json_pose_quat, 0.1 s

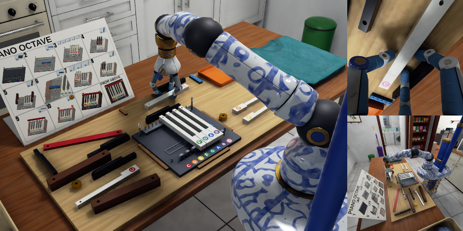R 641 -18 37, 1 0 -100, 100 5 1, 41, tips 0 -28 147, 24 14 147, -25 14 147. Base. Camera -248 689 765, 62 -51 -59, -64 -76 -2
{"arm": {"position": [0.641, -0.018, 0.037], "rotation": [0.002, 0.688, 0.725, 0.002], "gripper": 0.041, "thumb": [0.000, -0.028, 0.147], "index": [0.024, 0.014, 0.147], "middle": [-0.025, 0.014, 0.147]}, "base": [0.000, 0.000, 0.000]}

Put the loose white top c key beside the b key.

{"arm": {"position": [0.641, -0.017, 0.037], "gripper": 0.031, "thumb": [0.000, -0.023, 0.147], "index": [0.021, 0.012, 0.147], "middle": [-0.020, 0.012, 0.147]}}
